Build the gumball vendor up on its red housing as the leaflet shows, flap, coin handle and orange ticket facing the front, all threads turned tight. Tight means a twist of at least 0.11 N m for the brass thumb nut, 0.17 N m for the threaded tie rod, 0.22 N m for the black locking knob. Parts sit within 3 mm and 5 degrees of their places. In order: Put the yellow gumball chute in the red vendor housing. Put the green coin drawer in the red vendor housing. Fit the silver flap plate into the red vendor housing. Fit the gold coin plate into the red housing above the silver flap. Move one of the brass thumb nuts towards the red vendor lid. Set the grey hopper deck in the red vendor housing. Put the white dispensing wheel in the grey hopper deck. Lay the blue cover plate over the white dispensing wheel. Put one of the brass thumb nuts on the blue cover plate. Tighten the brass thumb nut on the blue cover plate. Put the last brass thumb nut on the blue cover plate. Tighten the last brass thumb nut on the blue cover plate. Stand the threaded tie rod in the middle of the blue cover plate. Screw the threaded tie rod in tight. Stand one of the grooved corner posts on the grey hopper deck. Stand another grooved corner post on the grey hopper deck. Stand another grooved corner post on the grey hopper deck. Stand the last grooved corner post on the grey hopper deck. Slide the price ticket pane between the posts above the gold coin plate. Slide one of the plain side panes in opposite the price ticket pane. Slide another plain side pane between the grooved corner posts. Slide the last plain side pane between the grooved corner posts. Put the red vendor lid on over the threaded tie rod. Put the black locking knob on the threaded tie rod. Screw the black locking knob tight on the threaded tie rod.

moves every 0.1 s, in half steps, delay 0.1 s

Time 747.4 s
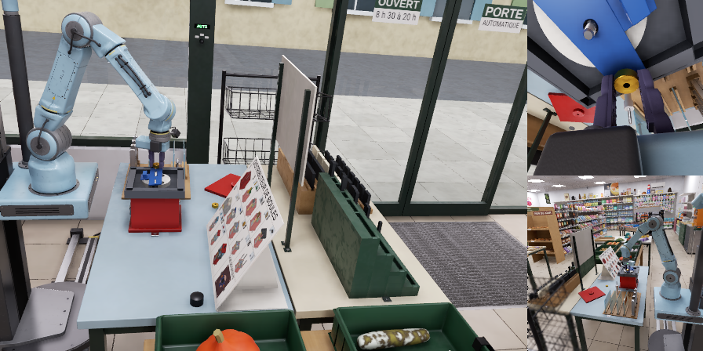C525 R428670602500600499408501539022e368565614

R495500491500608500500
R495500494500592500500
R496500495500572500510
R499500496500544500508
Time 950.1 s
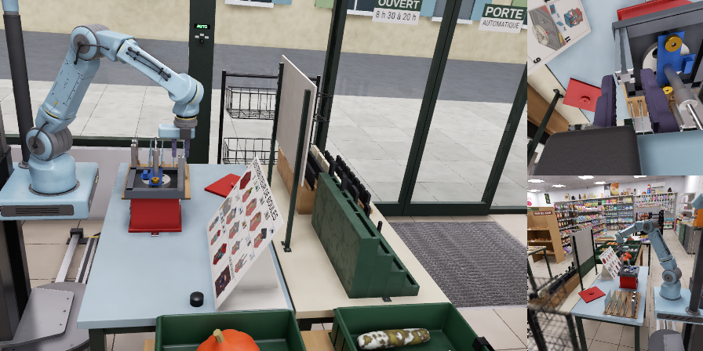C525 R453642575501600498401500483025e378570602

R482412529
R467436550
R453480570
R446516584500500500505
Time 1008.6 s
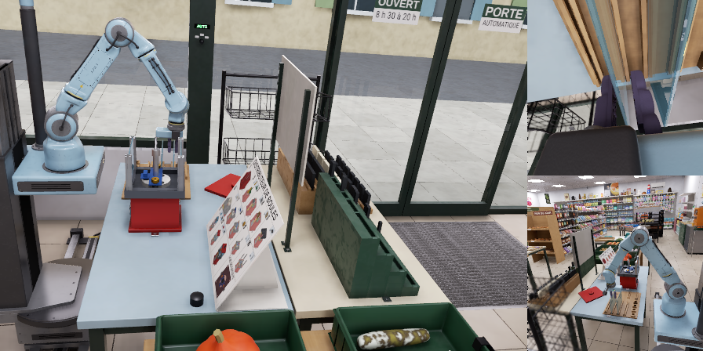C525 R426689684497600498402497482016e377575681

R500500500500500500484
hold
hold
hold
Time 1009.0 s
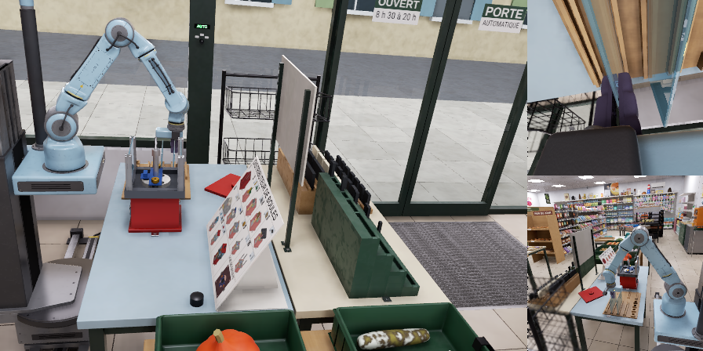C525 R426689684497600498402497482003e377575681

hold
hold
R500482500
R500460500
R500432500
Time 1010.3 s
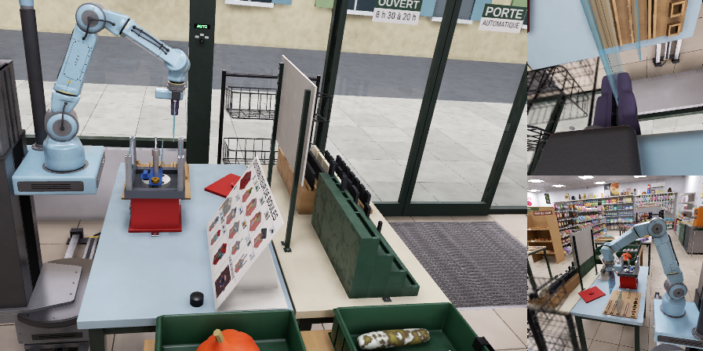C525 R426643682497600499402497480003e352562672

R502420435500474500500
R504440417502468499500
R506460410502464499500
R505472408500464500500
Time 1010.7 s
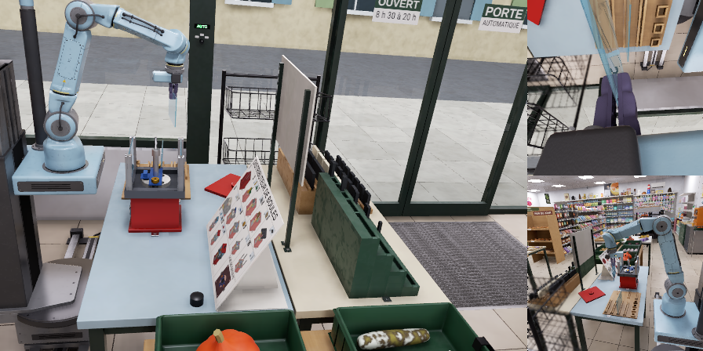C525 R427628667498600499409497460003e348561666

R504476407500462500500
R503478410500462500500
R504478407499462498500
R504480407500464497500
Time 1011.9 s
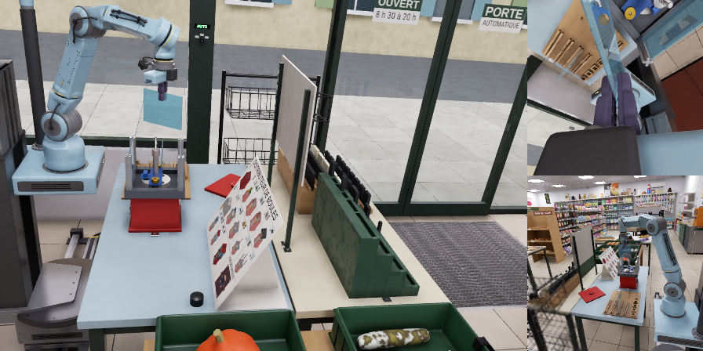C525 R429613606499600499469499405003e361566649

R505478408500462500500
R505480408500462497500
R502482405500462497500
R504496407500464500500
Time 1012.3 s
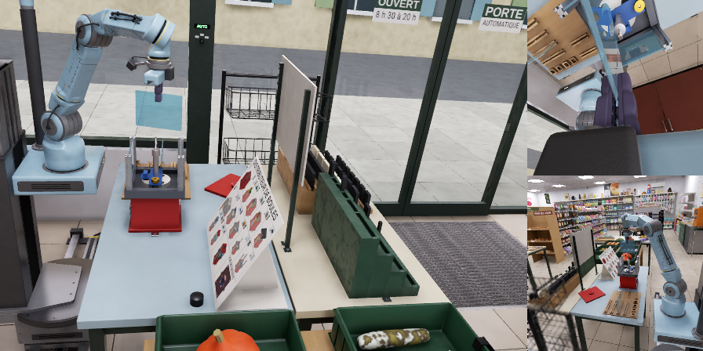C525 R429608586500600499498499400003e369572637

R507516417500468500500
R507548444500480500500
R506572476499492498500
R505564496499498498500
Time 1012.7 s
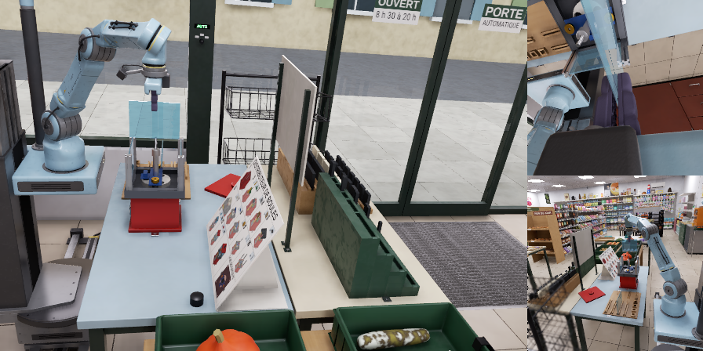C525 R430612571500600500516500401003e373578628

R503544500
R500520503
hold
hold
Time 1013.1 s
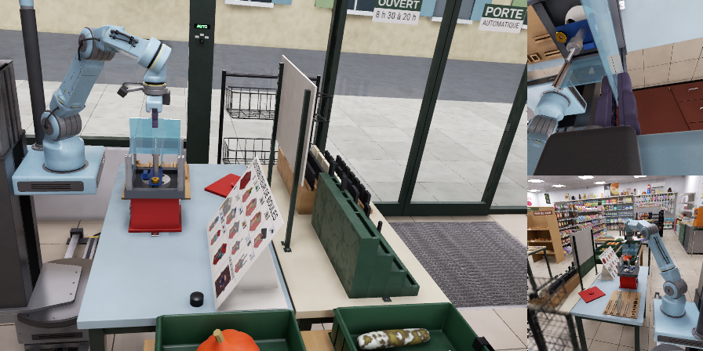C525 R431623571500600499517499401003e373577629

hold
R500500500
R500504500
R500508497
R502508499
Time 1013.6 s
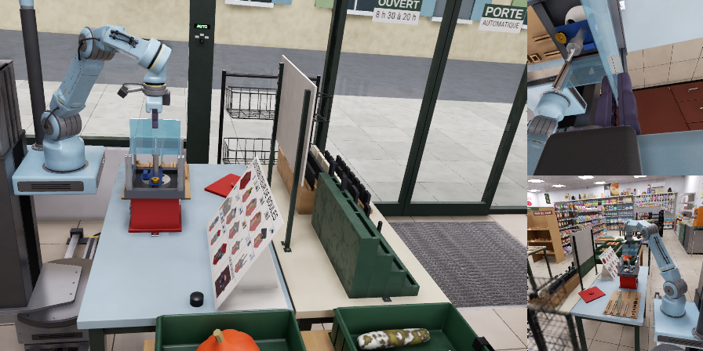C525 R431623571500600499517499401003e373577629

R500508500
R498510501
R500512500
hold
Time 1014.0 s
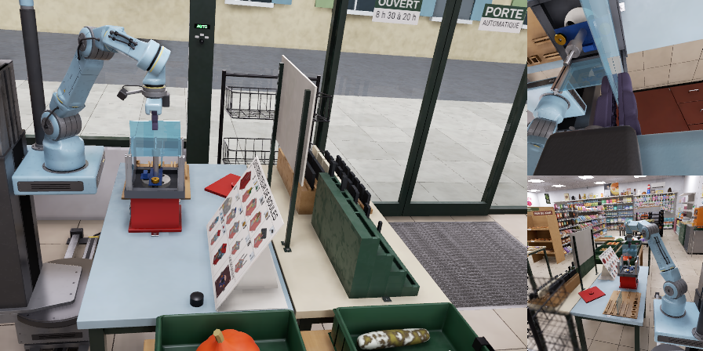C525 R431625571501600499517499401003e373577629

R500506500
hold
hold
R500496500
R500486500
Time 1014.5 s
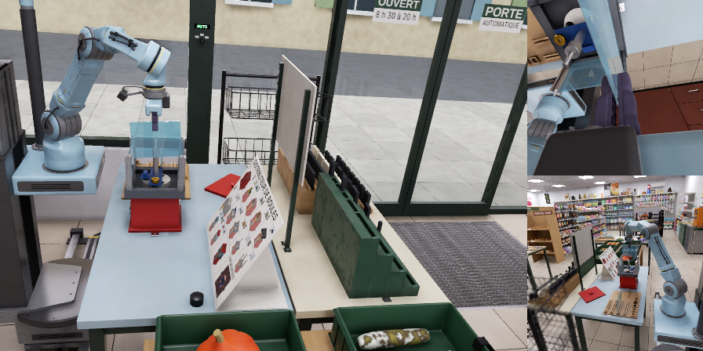C525 R431625571501600499517499401003e373577629

R500480500
R500482500
R500490500
hold
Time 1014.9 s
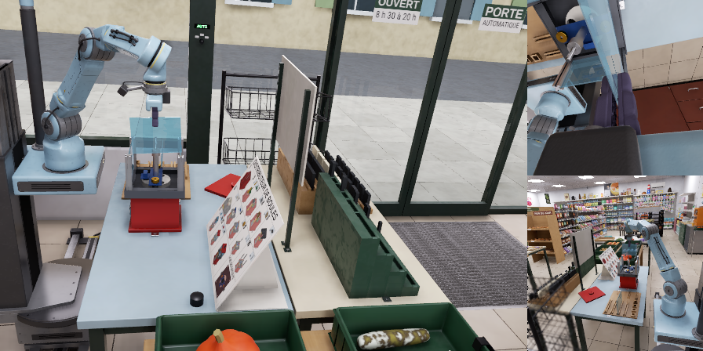C525 R431621571500600499517499401003e373578629

hold
hold
hold
hold
R500504500500500506500
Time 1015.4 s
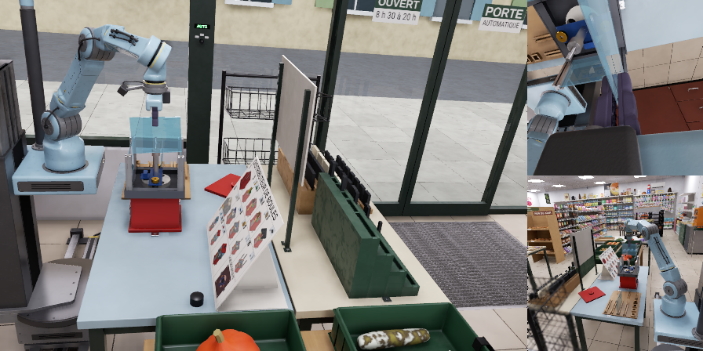C525 R431621571500600499517499401003e373578629

R500508500498500510500
R501510502498500507500
R500508500
R499508498
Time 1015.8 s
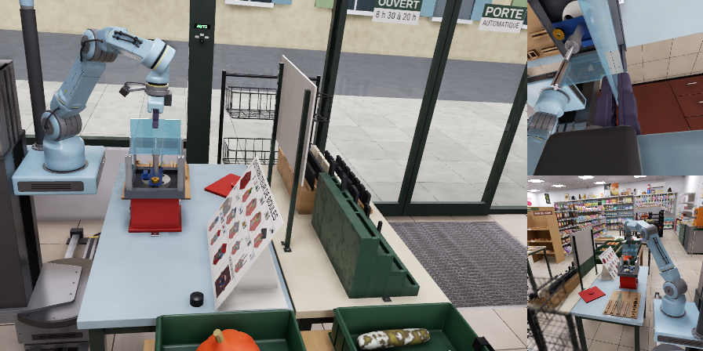C525 R431623571495600498517499401003e375579629

R500510500501500502500
R498508501
R500510500
hold
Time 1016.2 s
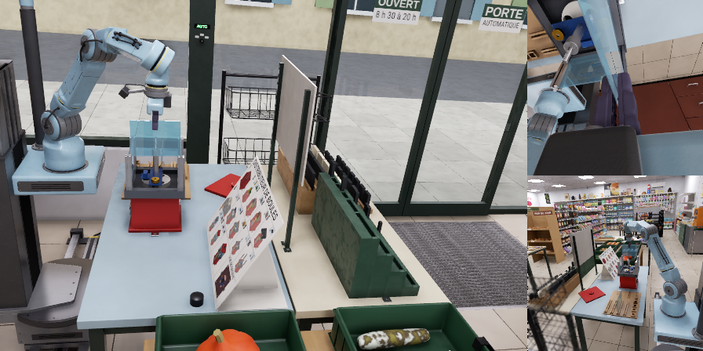C525 R431624571496600499517499401003e375579628

hold
hold
R500496500
R500490500
R500486500498500501500
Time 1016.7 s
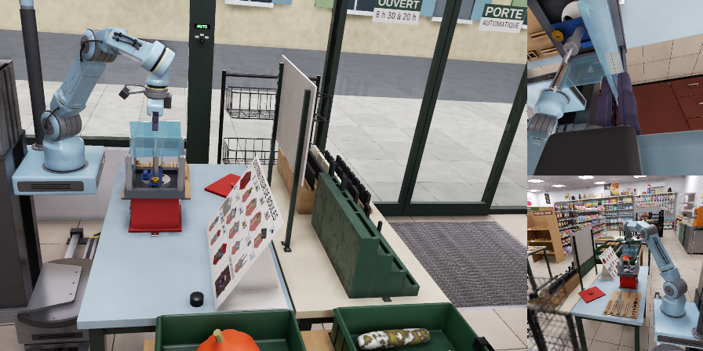C525 R431624571495600499517499401003e375579628

R500486500
hold
hold
hold
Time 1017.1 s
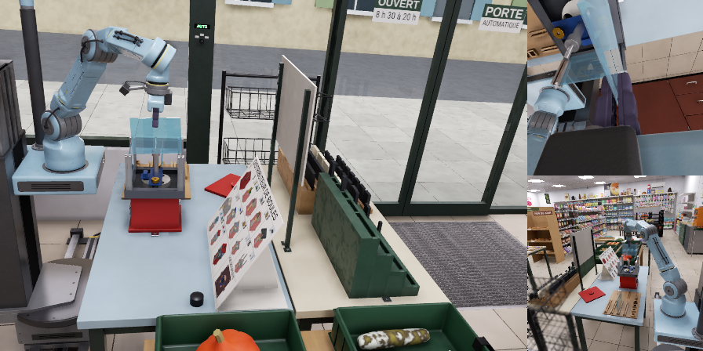C525 R431622571495600498517499401003e375579628

hold
hold
hold
R498500501500500503500
R497502503
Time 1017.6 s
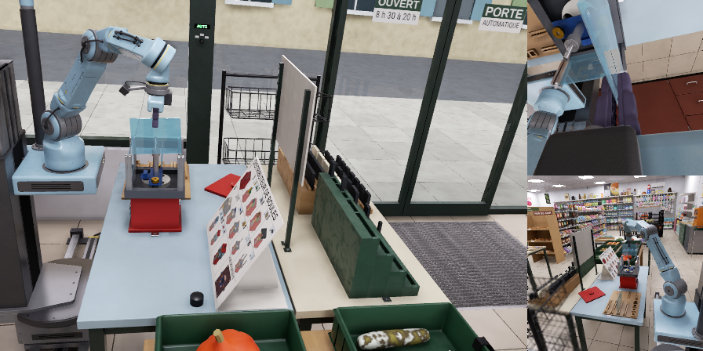C525 R431622571494600498517499401003e375579628

R498506501500500503500
R498508501500500503500
R500508500
R500508500
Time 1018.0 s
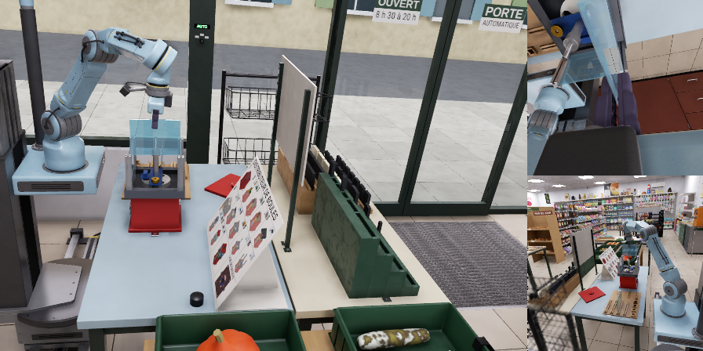C525 R431624571492600498517499401003e376579629

R500508500
R500508500
hold
hold
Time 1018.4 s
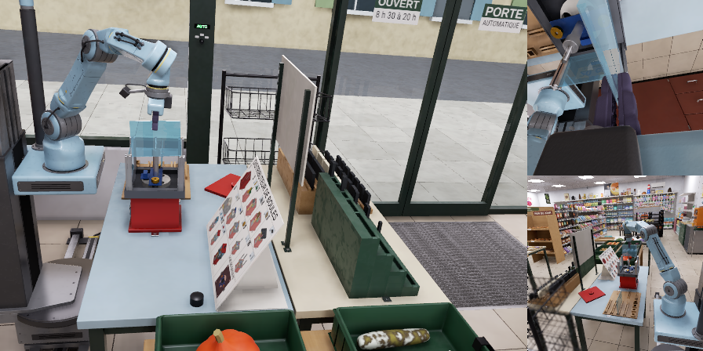C525 R431625571493600498517499401003e375579629

R500504500
hold
R500510500
R500526500
R500542500
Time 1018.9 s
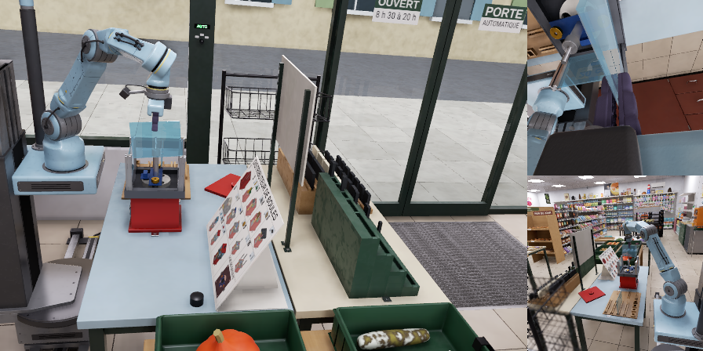C525 R430627571493600498517499401003e375579629

R503554500
R504562502
R505566503500498503500
R507568502
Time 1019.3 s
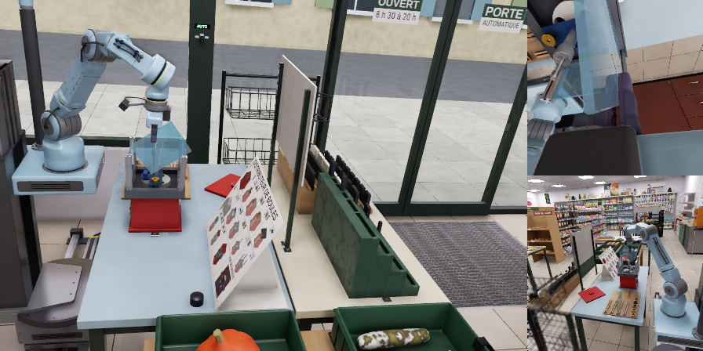C525 R430635570494600498517499401004e376579629

R508580503501498510500
R510594502
R518594508
R518596508
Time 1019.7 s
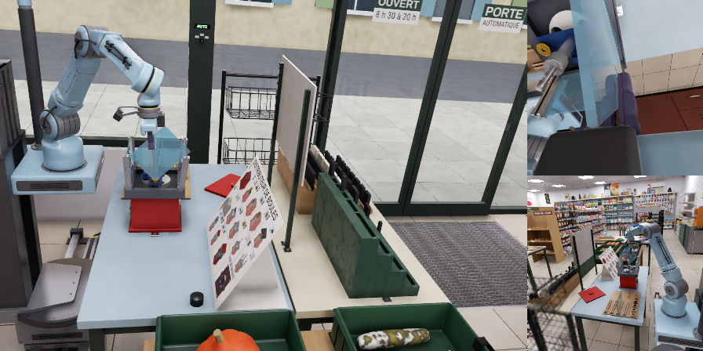C525 R428640570508600498517497402003e371576628

R513504497501500504500
R513500497
hold
hold
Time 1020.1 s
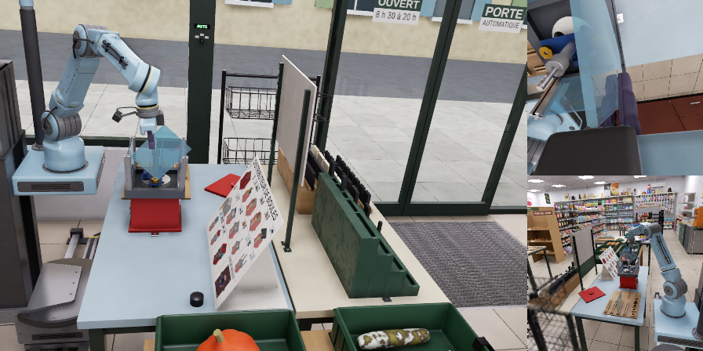C525 R429639569510600499518497402003e369576629

hold
R507516502
hold
R504514502
hold
R503512500
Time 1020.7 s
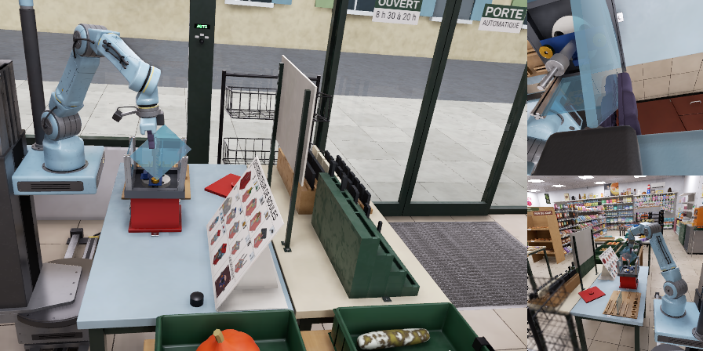C525 R429639569509600499517497402003e369575629

R503510500
R501508502
R501508502
R501506502
hold
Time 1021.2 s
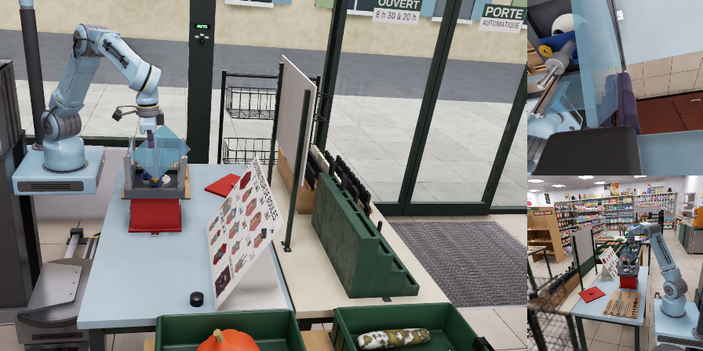C525 R428638569508600498517497402003e369575629

R503496500
R503486500
R503474500
R500470500
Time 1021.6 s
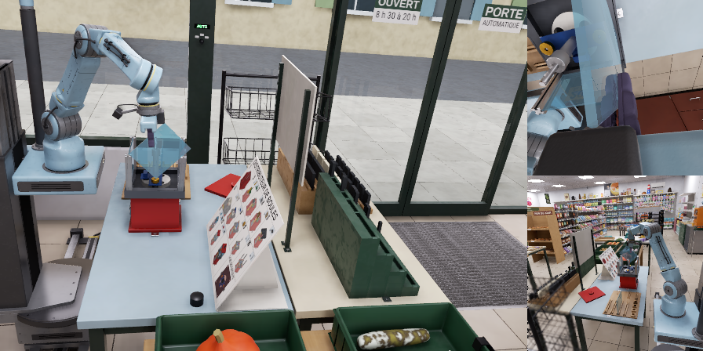C525 R429636569506600498517497402003e370575629

R500466500
R500468500
R500468500
R500468500
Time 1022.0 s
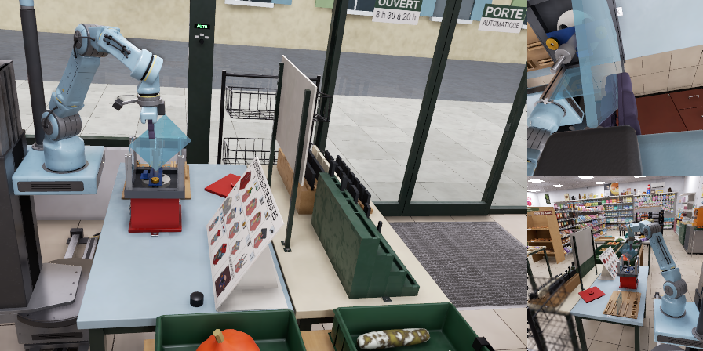C525 R429630569506600498517497402003e369575629

R502468499
R502468499
R500468500
R501468502
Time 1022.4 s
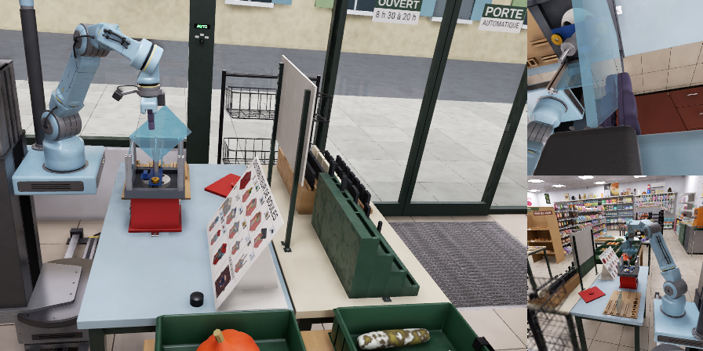C525 R429623569506600498517497402003e369575629

R500472500
R500476500
R500484500
hold
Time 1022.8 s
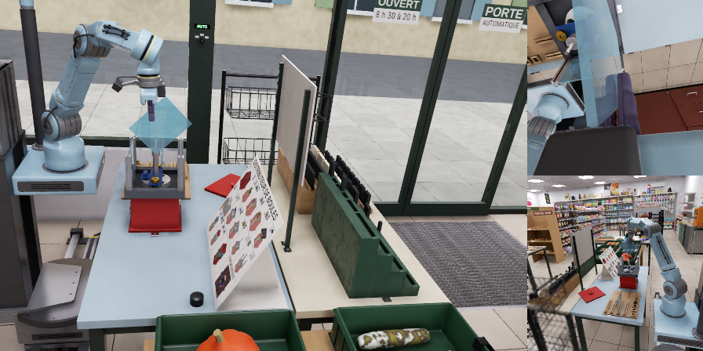C525 R429616569506600498517497402003e369575628

hold
hold
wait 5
R497480500
R498464504499502498500
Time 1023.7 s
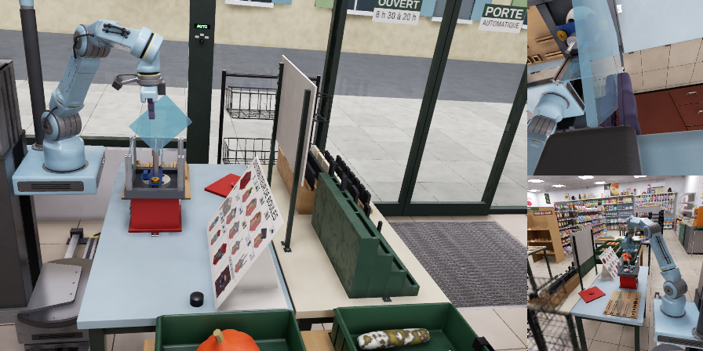C525 R429616569506600498517497402003e369576628

R501462528496510495500
R505470557495518491500
R506484583492524488500
R506502590490530485500
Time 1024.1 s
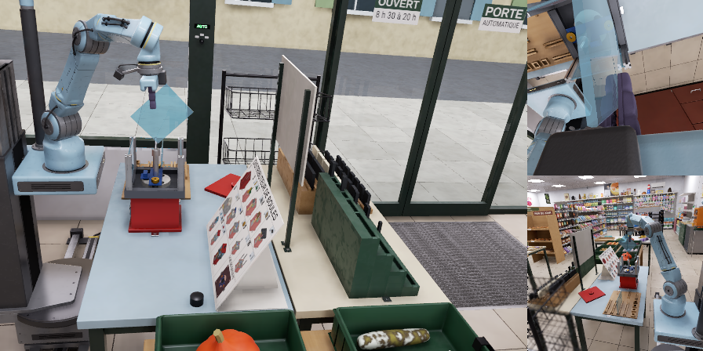C525 R429608578510599494507493400003e364569638

R508510594490532485500
R505510594490532485500
R505512597491532484500
R505510597491532484500
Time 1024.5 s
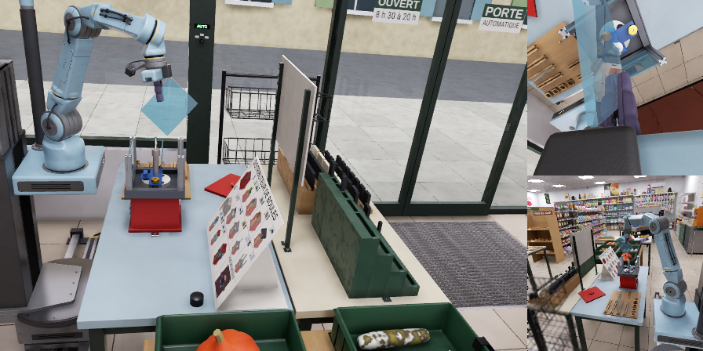C525 R431610598520597483483486402003e351562652

R506510595490534485500
R506510595490534485500
R505510594490532485500
R503510592491532484500
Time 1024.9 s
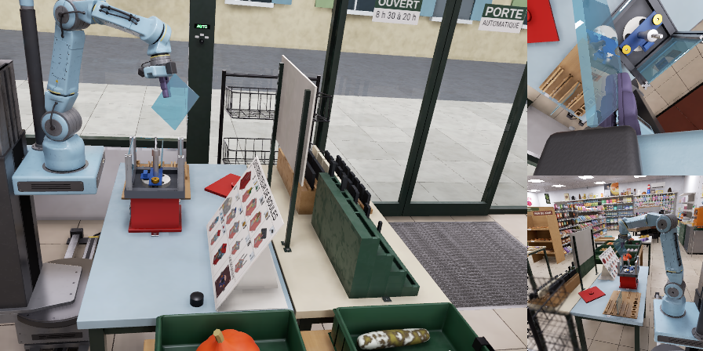C525 R432613619525592470458483411003e341559660

R505510594490532482500
R505510594490532485500
R505510597490534485500
R505512594490534485500
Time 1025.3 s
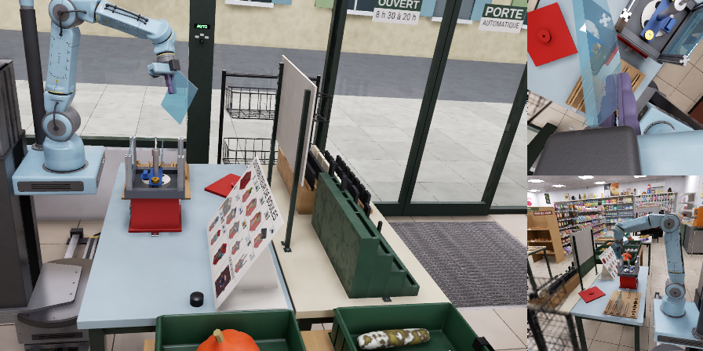C525 R433615640528586457436483425003e339559664

R503510592491532484500
R503510592491532484500
R503510595490532485500
R503512595488532484500
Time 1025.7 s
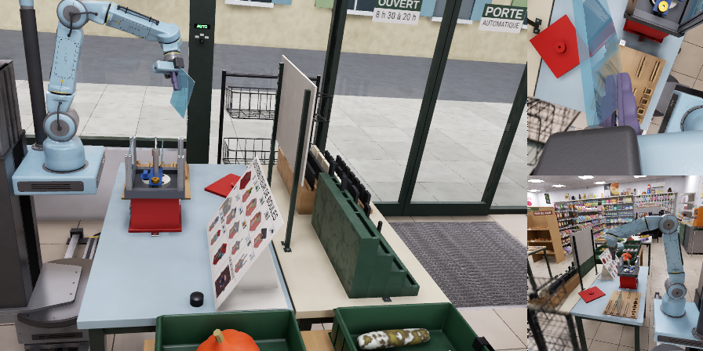C525 R434617660526579444418487444003e345560670

R503512595490532482500
R503516592491532484500
R504532590490532485500
R503546580491528487500
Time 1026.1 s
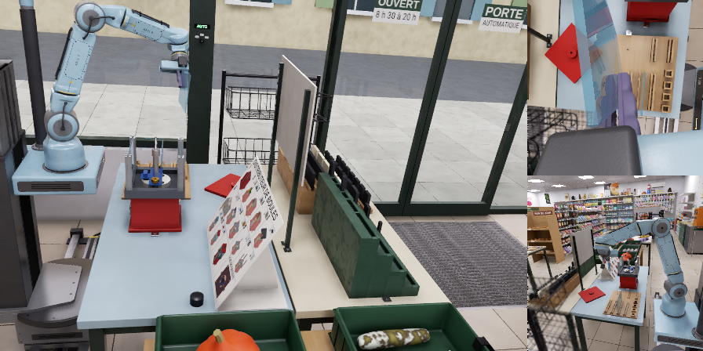C525 R435620681520571433406495467003e356565681

R501558562494520490500
R501566541495514494500
R500574524497508497500
R500578516499504498500
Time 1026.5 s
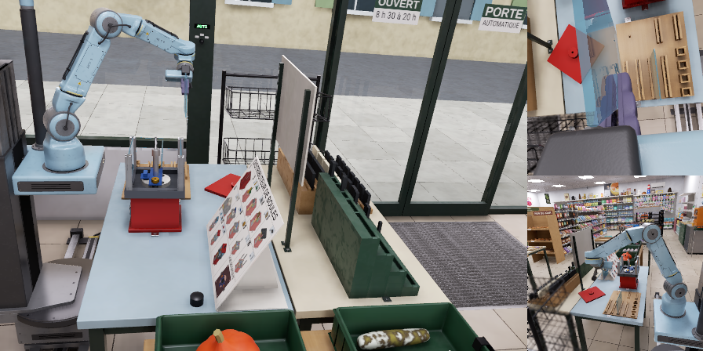C525 R435634693514566427402500481003e365571690

R498576507
R500578503
R500580500
R502578499
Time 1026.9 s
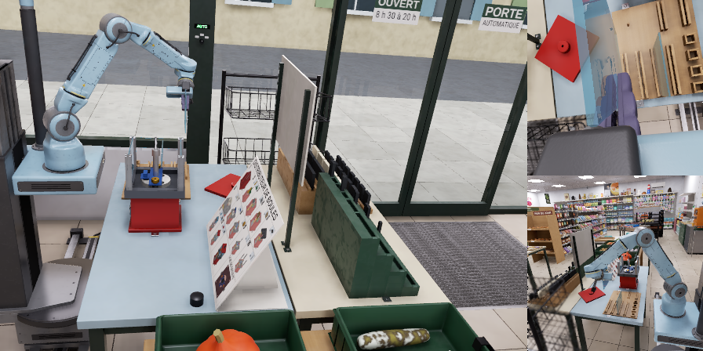C525 R435651695514566426402501482003e372575694

R499578498
R499578498
R500576500
R500580500e542534514
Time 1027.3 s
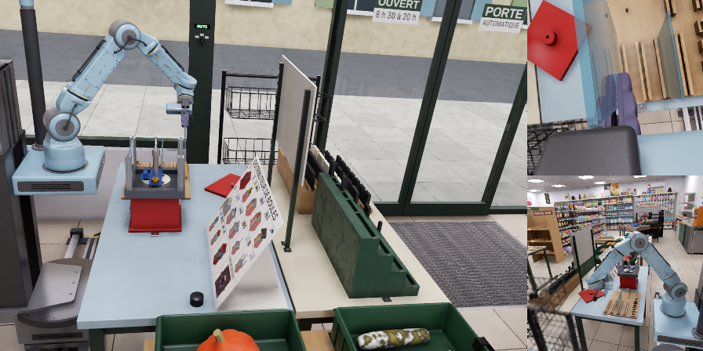C525 R435668695514566426402501482003e379582698

R500578500
R502574499
R500560500
R500540500
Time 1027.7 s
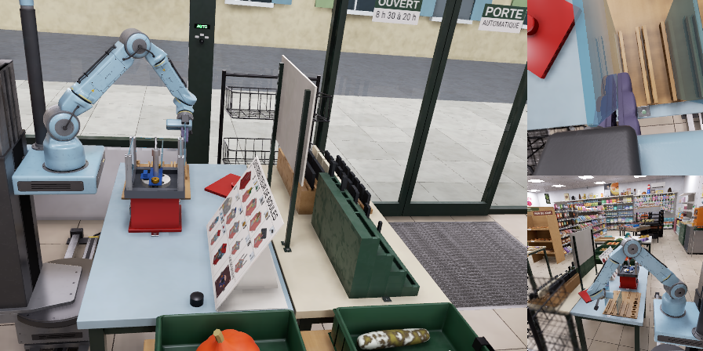C525 R436685695514566426402501482003e387589701

R500518500
hold
hold
R498500501
R498498504
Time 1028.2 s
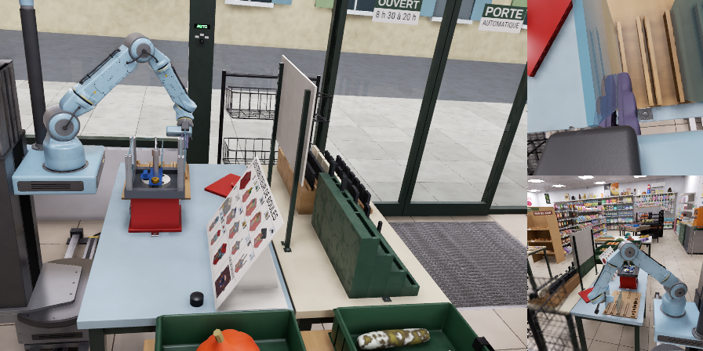C525 R436689695514566427402501482003e388591702

R498496507
R499494508499502498500
R499494511
R499494511
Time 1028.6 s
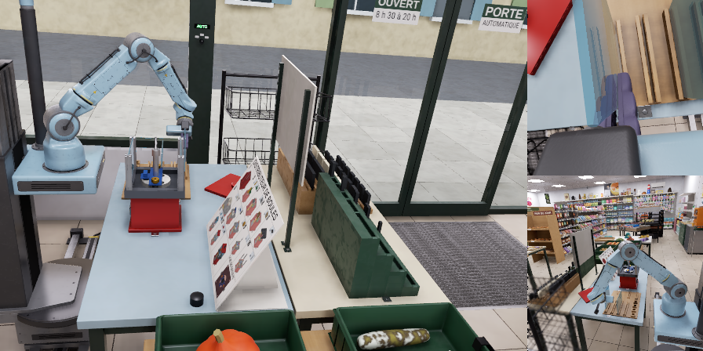C525 R435688696514566426402501482003e387591702

R499494508
R499494508
R499494508
R500500506
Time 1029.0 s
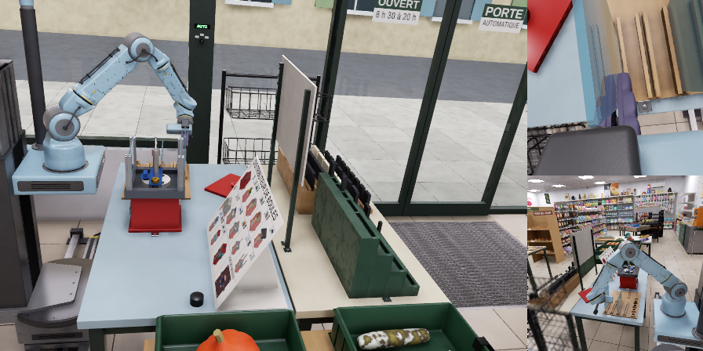C525 R435687698514566426402501483003e387591703

R500506503
R498510501
R500510500
R500510500
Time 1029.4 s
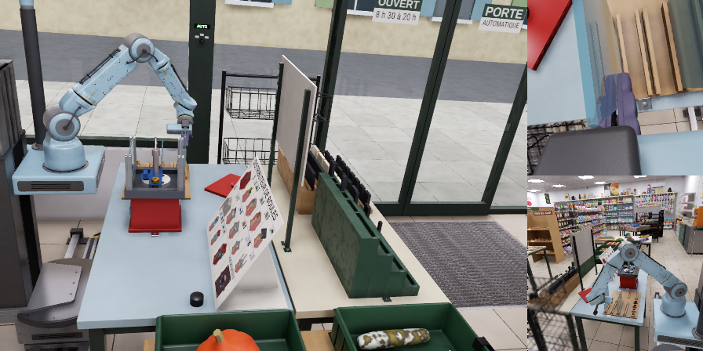C525 R435688699514566426402501483003e387592704

R500508500
R500508500
R500508500
hold
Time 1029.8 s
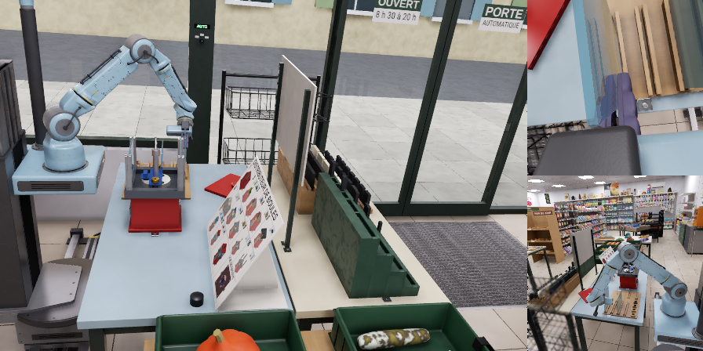C525 R435690699514566426402501483003e388593705

hold
R500500500
hold
R500496500
R500480500
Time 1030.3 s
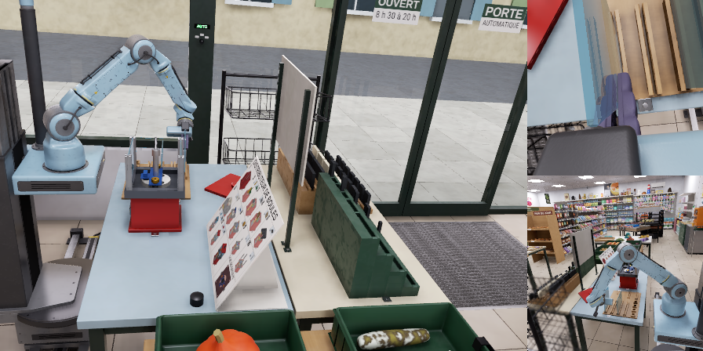C525 R435690699514566426402501483003e388593705

R500460500
R500434497507502502500
R500418494518502503500
R501438489538500507500e468438417
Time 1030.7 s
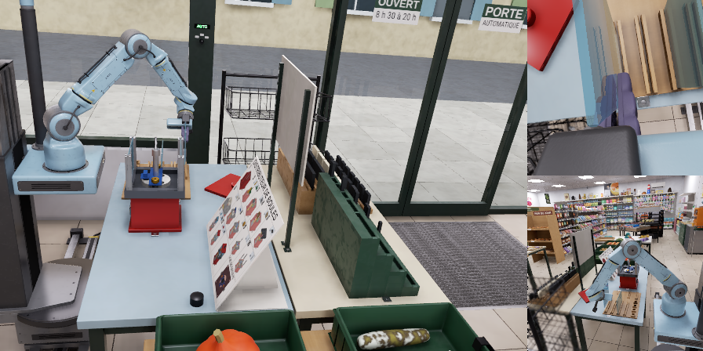C525 R435677698513571430401501483003e382584699

R502468485556500510500
R504496480566500512500
R501510483569500512500
R501516486566500512500
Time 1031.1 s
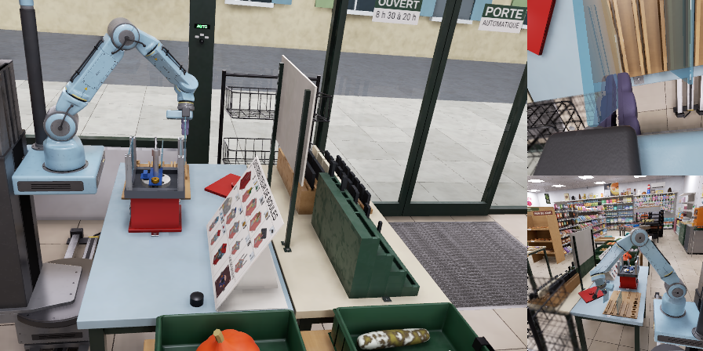C525 R435674695507592463401501483003e379576682

R502514485565500510500e500490412
R502512485563500511500e504498419
R502510485563500511500e510506423
R502510485565500510500e517514419
